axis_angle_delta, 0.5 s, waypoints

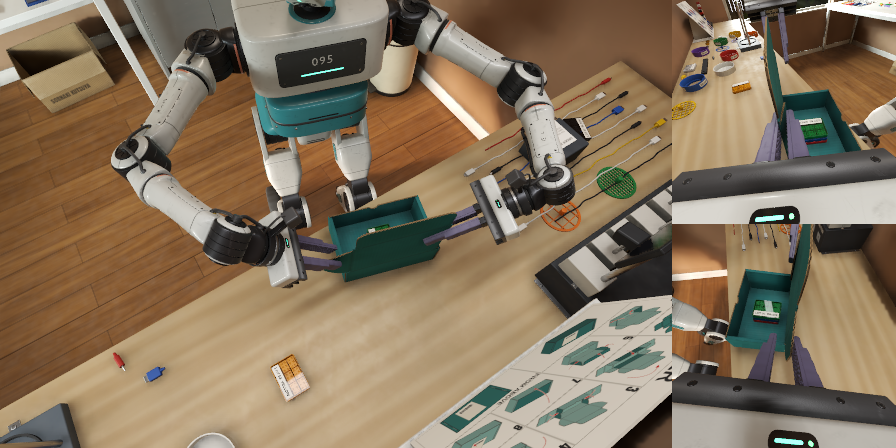R 554 -87 175, -3 65 -76, 100 0 -4, 26. L 559 124 171, -3 -88 -47, -100 2 4, 9. Base. Camera 844 -153 929, -43 11 -90, 26 97 0

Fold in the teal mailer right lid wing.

right position: -4.6 4.4 0.0; rotation: 0.93 -0.05 -0.37 15.7
left position: -0.1 0.0 0.0; rotation: 0.90 0.35 0.27 0.3; gripper: 0.0
base: 0.0 0.0 0.0
